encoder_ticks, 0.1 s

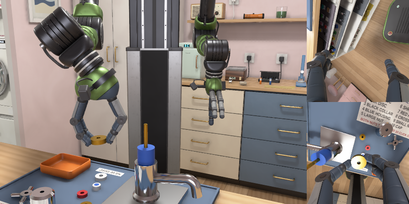R joints -5 32 66 40 -92 99, 652 -97 154, -1 0 -100, -1 -100 0, 27, tips 0 -22 144, 12 22 147, -12 22 147. L joints 0 -39 129 0 -104 0, 253 219 85, 44 0 -90, -90 0 -44, 126, tips 0 75 145, 12 -74 147, -12 -74 147. Torso joints 779. Base. Camera 1268 41 375, -97 -3 -22, -3 100 0
1988,2409,2794,2502,1003,3180,27,0,-22,144,12,22,147,-12,22,147,2045,1607,3511,2050,868,2051,126,0,75,145,12,-74,147,-12,-74,147,779,0,0,2048

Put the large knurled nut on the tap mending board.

2024,2349,2793,2482,1156,3264,12,0,-15,142,12,16,145,-12,16,145,2044,1608,3510,2050,868,2052,126,0,75,145,12,-74,147,-12,-74,147,779,0,0,2048
